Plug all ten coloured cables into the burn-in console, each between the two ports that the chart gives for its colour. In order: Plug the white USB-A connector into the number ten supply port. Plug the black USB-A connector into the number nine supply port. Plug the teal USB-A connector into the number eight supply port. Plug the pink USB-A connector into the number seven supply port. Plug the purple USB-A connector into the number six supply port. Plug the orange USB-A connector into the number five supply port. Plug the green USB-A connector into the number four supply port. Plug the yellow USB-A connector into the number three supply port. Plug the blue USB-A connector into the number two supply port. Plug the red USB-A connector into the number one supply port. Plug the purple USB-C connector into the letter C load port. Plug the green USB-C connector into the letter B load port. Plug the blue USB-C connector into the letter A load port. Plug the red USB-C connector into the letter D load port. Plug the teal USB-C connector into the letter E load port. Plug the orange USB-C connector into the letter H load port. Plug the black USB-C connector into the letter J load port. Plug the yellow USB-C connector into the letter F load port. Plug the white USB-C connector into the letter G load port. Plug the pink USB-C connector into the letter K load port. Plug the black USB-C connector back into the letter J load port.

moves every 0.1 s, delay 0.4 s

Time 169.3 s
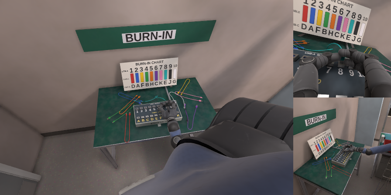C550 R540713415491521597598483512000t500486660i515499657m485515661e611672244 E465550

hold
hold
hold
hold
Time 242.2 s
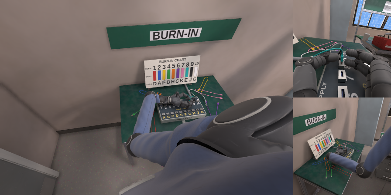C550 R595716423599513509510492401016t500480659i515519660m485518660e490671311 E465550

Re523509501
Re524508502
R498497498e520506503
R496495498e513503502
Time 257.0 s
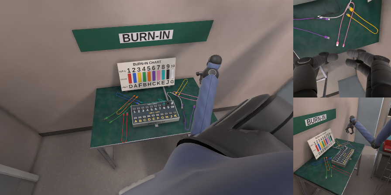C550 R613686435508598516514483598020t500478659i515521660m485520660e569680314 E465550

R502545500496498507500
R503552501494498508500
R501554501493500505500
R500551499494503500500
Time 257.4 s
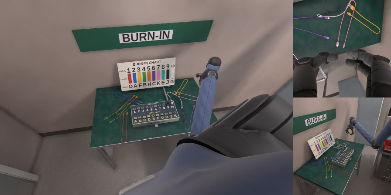C550 R613694435506599515514485598020t500478659i515521660m485520660e565681313 E465550

R500542498496503497500
R500532498499502497500
R500520499500501498500
R499511499
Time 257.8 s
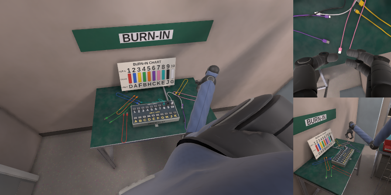C550 R614716436497600505514495599020t500478659i515521660m485520660e563680315 E465550

R500504499
hold
hold
hold
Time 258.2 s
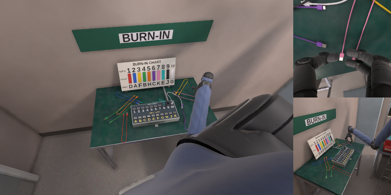C550 R614729436500600502516498599020t500478659i515521660m485520660e564681314 E465550

hold
hold
R500498499
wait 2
R500499499
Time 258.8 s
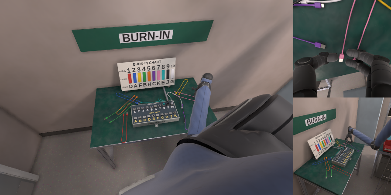C550 R614730436500600502516498599020t500478659i515521660m485520660e564681313 E465550

R500501499
R499502500
R499503500501500499500
R500503500
R500502499
R500502499
R499502498
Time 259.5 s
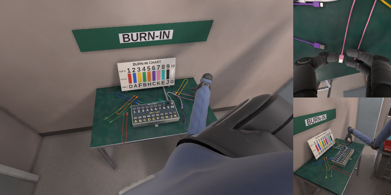C550 R614732436501600503516497599020t500478659i515521660m485520660e564681313 E465550

R499502498
R500502499
R500503499
R500503499
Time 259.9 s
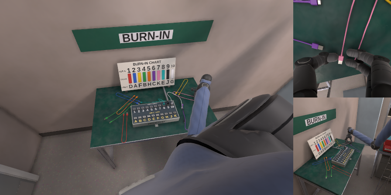C550 R614734436501600503516497599020t500478659i515521660m485520660e564681313 E465550

hold
R500498499
hold
R500498499
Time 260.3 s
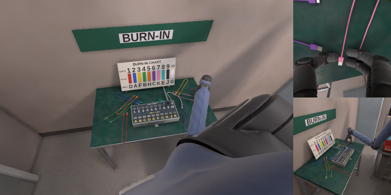C550 R614735437501600503516497599020t500478658i515521660m485520660e564681313 E465550

hold
hold
hold
R500498499500499500500t500499501
R500499499
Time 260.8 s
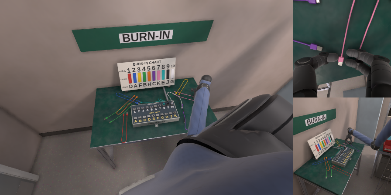C550 R614735436501600503516497599020t500478658i515521660m485520660e564681313 E465550

R500499499499499500500t500506500i500495500m500495500
Rt500505500
R500499499500499500500i500495500m500495500
Rt500503500i500495500m500495500
Ri500495500m500495500
Rt500498500i500495500m500499500
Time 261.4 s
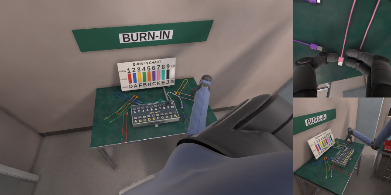C550 R614735437501600502515498599016t500480659i515519660m485518660e565681313 E465550

Ri500495500m500501500
Ri500495500
Ri500495500
Ri500495500
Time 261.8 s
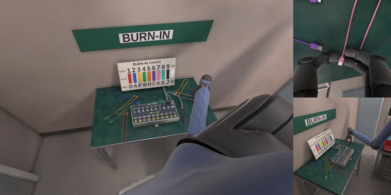C550 R614735437501600502514498599008t500483659i515513660m485514661e564681313 E465550

Ri500495500
Rt500502500i500499499m500498499
R500500498t500505499i500499499m500496499
hold
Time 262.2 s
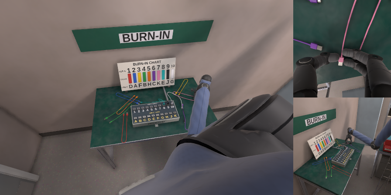C550 R614735437501600502514498599008t500481658i515508660m485515660e564681313 E465550

R500499499i500498499m500497499
Rm500496499
hold
hold
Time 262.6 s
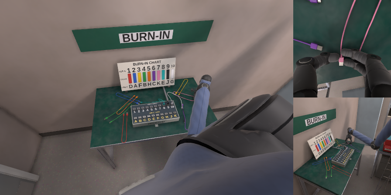C550 R614735436501600502514498599006t500482658i515506660m485514660e564681313 E465550

R500497499t500504499
R500494499
R500490499m500496498
R500487498i500497498
R500484498t500504498m500496498
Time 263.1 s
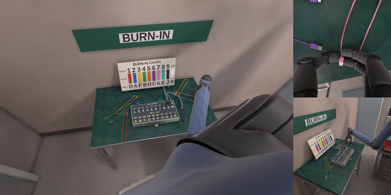C550 R614735437501600502514498599005t500483658i515506660m485514661e564681313 E465550

R500482499t500505498i500496498
R500487499m500495498
Rt500505497
Ri500496498
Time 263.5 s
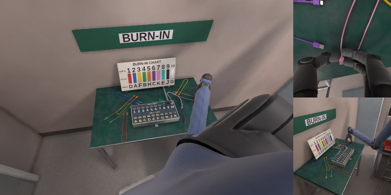C550 R614731436501600502514498599004t500483659i515506660m485514661e565681313 E465550

Rt500506497
R499497499i500495498m500494497
R499492499
R498486499501501500500i500495497
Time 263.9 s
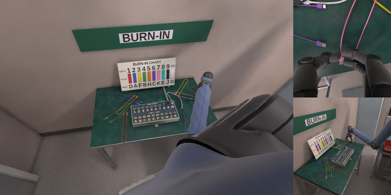C550 R614728436501600502514498599004t500484659i515506660m485514661e565680314 E465550

R494474500503504498500t500507497m500493497
R489464501507508494500t500507496i500495497
R481455504512514491500
R472451506516518490500t500508495i500494496m500492496
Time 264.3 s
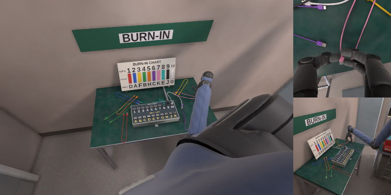C550 R614725436501600503515497599003t500484659i515505661m485514661e565680314 E465550

R463453508521521490500t500509495i500493496
R457460509525521492500t500510495m500491496
R459470508525517496500i500493496m500491495
R463477508523513500500m500490495
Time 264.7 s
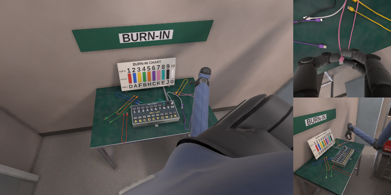C550 R606708439515597517532479592003t500484659i515505660m485514661e573682304 E465550

R465481507522511502500t500510494
R461483506524511505500
R458484505526510507500
R453485504527509510500
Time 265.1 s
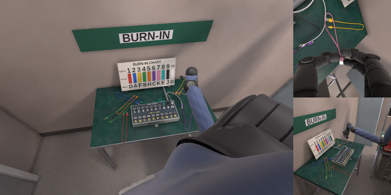C550 R589694444531585543550447568002t500484659i515504660m485514661e597677296 E465550

R447487503528507515500
R440491501528505520500e451536469
R437494498526504522500e443540457
R439496496524502523500e452530458
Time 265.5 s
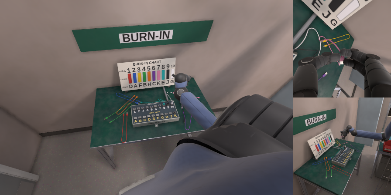C550 R572688447532567566564433537002t500484659i515504660m485514661e617665301 E465550

R440500492521501524500e462522461
R445504483517499523500e473515462
R454506470513498521500e485510456
R468509456511498519500e499504448
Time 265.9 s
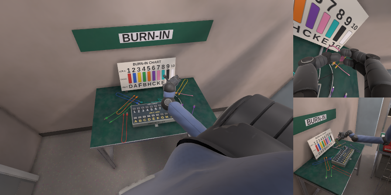C550 R546685448520547586585448509002t500484659i515504660m485514661e598678288 E465550

R488512446509498516500
R502519444506498513500
R507529452504498509500
R506536464503498506500e519489463
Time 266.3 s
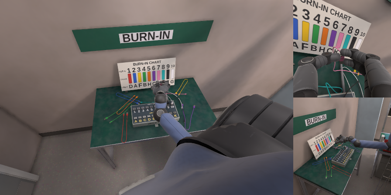C550 R526687437507533594597476501002t500485659i515504660m485514661e589684270 E465550

R504536478e512493479
R502531488e505496490
R500521494500500500500e502499496
R500511497
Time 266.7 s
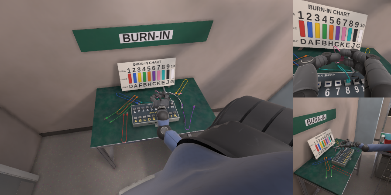C550 R527698419500528596600491502002t500485659i515503660m485514661e596680250 E465550

R500504498
hold
hold
hold
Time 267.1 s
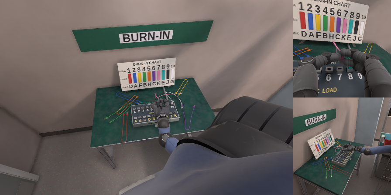C550 R528708415500527596600491503002t500484659i515503660m485514661e597679246 E465550

hold
hold
R499499500
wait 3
R499499498500499500500
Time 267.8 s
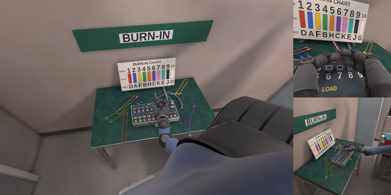C550 R528709415500527596600491503002t500484660i515503660m485514661e597679246 E465550

R499501497499497499500
R500502496498496498500
R500502496498496498500
R500502496498495498500
R499503496498495498500
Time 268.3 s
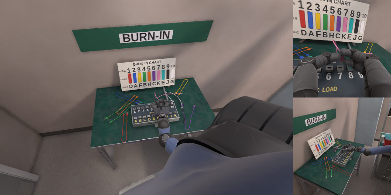C550 R528709415499528596600491504002t500484660i515503660m485514661e598679247 E465550

R500503497499496498500
hold
R499501499500499500500
R499500500
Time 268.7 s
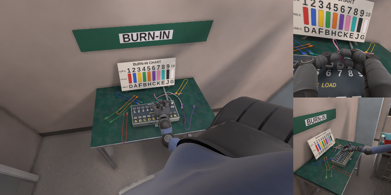C550 R528711414493531595599488511002t500484660i515503660m485514661e604676248 E465550

R500500500
R500499500
R500499500
R500499500
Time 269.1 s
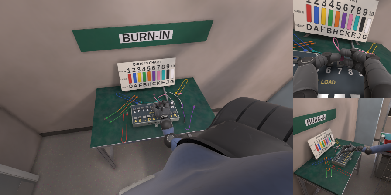C550 R527712413491532594598487513002t500484660i515503660m485514661e606675248 E465550

R499500500
hold
hold
R500500500
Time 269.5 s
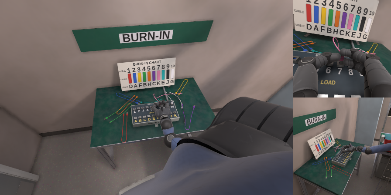C550 R528712414491532594598487513002t500484660i515503660m485514661e606675248 E465550

hold
R500499499
hold
hold
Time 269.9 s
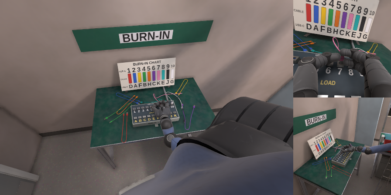C550 R527713414491532594598487513002t500484660i515503660m485514661e606675249 E465550

hold
hold
hold
hold
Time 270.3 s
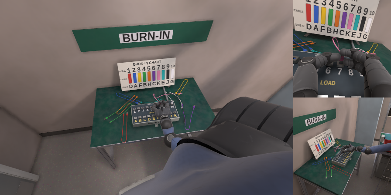C550 R528713414491532594598487513002t500484660i515503660m485514661e606675249 E465550

R499499499500499500500
R499499500
R499499500500501500500
R498499499500502500500
hold
R498499499500499500500
R499499499500499501500
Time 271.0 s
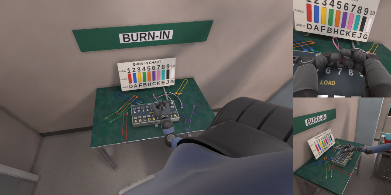C550 R527713414491532594598487514002t500484660i515503660m485514661e606675249 E465550

R499499499500500502500
R500499499500499504500
R500499499499499506500
R501499499499502508500
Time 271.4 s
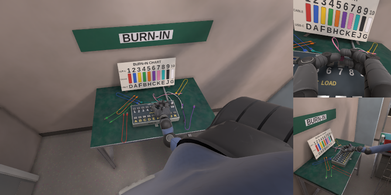C550 R527713414491532594598487514002t500484660i515503660m485514661e606676248 E465550

R501499499499503507500
R500500499
R500500499500499501500
hold
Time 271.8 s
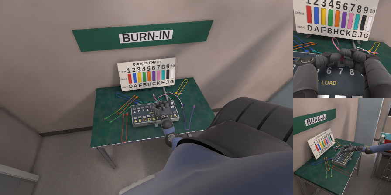C550 R527713414489532594599494514002t500484660i515503660m485514661e606675248 E465550

hold
hold
hold
R499499499498499500500
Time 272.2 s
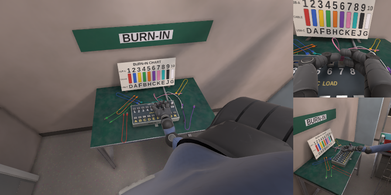C550 R528713414488532594599499512002t500485660i515503660m485514661e607675247 E465550

R499499499496499499500
R499499499494501499500
R499499498493502499500
R499499498494501499500
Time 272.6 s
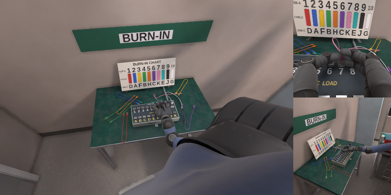C550 R528713414488533594599500513002t500485659i515503660m485514662e607675248 E465550

R500499498496499499500
R500500499498498500500
R500501499
R499501498499501500500
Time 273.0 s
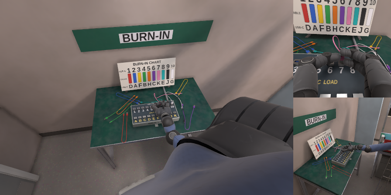C550 R528713414490541590599499512001t500485659i515503659m485514662e607675249 E465550

R499502498499503500500
R499502499500501500500
hold
R500501499500499500500
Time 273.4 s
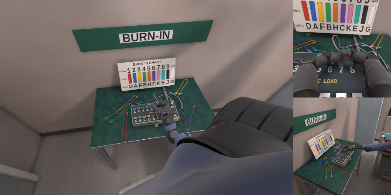C550 R528713414489543589599499513001t500485659i515503659m485514662e608675250 E465550

hold
hold
hold
R499502498500498500500
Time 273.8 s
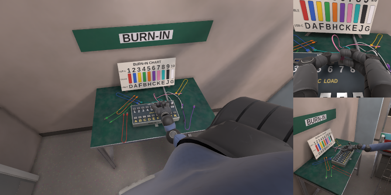C550 R528714414489543589599500512001t500485659i515503659m485514662e607675250 E465550

R500503498500497500500
R500503499500501500500
R499503499500504499500
R499503498500502499500
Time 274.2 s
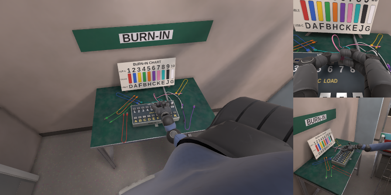C550 R528714414488543589599500514001t500485659i515503659m485514662e609674250 E465550

R499504499500499500500
hold
R500503499
hold
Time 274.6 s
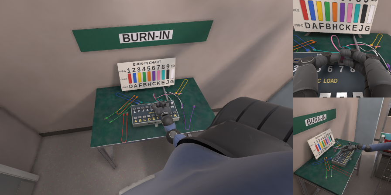C550 R528714414490543590599499512001t500485659i515503659m485514662e607675249 E465550

hold
R499501499t500511493i500493496m500488493
R499499499t500513492i500491495m500486492
Rt500509494i500497497m500490494e505498503
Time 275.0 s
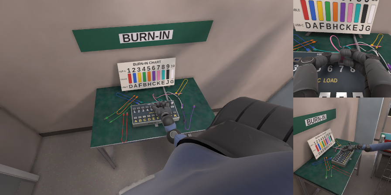C550 R528714414489543589599500513001t500485659i515503659m485514662e608675250 E465550

Rt500501498i500508500m500498497
Rt500496500i500515501m500503498
Rt500495500i500515501m500504498
Rt500494501i500512501m500505499
Rt500497500i500505501m500503500
Rt500499500i500501500m500501500
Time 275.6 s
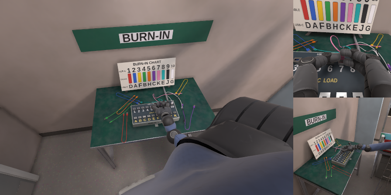C550 R528714414489543589599500513003t500485658i515506659m485515661e608674250 E465550

R500498499
R501494498
R501489497501500499500
R500483497505502498500
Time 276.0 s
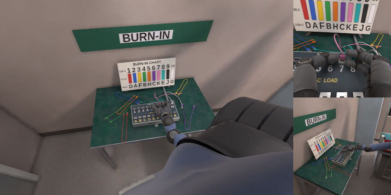C550 R528715414489543589599500513017t500479659i515519660m485519660e608674250 E465550

R498481498509504496500
R496487500510505495500
R494496502508505496500
R493500504505503498500
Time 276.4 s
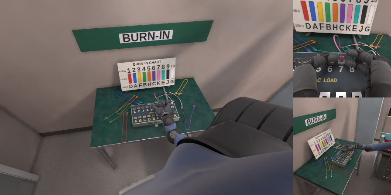C550 R528712413489542590599498513017t500479659i515519660m485519660e607675248 E465550

R493501504
R496499502
hold
hold
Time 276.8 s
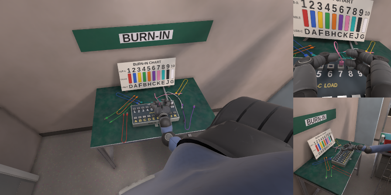C550 R527708414497532595599492506017t500479659i515519660m485519660e598679247 E465550

hold
hold
hold
hold
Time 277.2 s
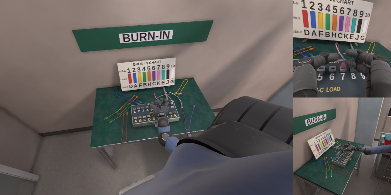C550 R525708415497531595600492506017t500479659i515519660m485519660e597679247 E465550

R500500499
R499502500
R499503501
R499503500
R499503499
R499502498
